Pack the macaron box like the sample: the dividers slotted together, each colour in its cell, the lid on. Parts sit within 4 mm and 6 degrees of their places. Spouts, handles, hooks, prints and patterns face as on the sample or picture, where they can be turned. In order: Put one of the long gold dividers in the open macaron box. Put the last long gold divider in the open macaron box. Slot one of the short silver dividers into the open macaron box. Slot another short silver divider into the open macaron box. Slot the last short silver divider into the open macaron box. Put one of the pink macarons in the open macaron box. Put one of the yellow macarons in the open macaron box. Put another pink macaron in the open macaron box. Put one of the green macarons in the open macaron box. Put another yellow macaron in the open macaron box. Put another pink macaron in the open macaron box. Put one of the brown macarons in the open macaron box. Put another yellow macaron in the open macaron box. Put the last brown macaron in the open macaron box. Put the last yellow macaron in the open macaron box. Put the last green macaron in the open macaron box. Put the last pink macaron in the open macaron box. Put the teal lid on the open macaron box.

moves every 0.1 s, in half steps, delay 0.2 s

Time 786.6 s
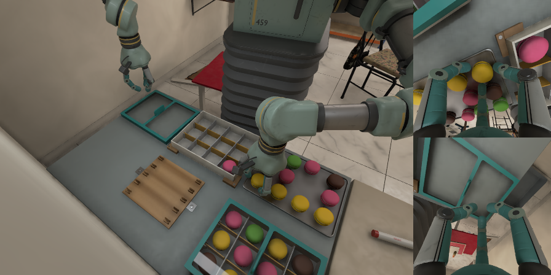C549 R440608407500600500420500560021t500481647i516509646m484509647e417538473 L533630325500600500413500550046t500531647i527484647m473485646e602557321

Lt500494500i496503500m504502500
Lt500498499i499500500m501500500
Lt500496498i495503498m504503498
L503496501
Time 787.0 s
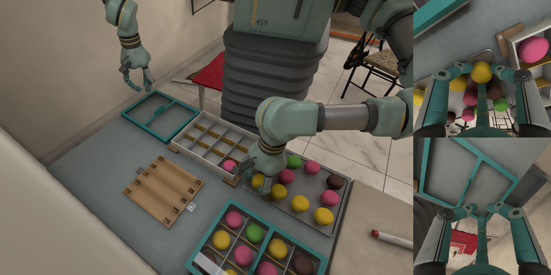C549 R440608407500600500420500560021t500481647i516509646m484509647e417538473 L533630325500600500413500550038t500525647i524486647m476486647e602557321

L503486501
L503470503
L500442506m504502499e499474496
L496422517
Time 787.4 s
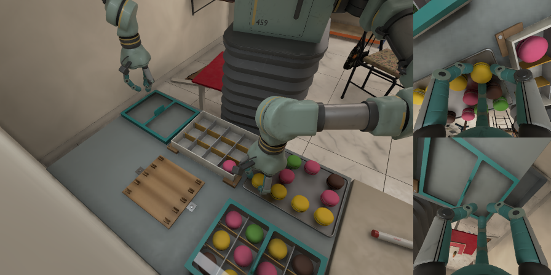C549 R440608407500600500420500560021t500481647i516509646m484509647e417538473 L533629325500600500413500550038t500525647i524486646m476486646e602557321

L482422543500504500500
L468442574500508500500
L454470600500512500500
L451492608500512500500
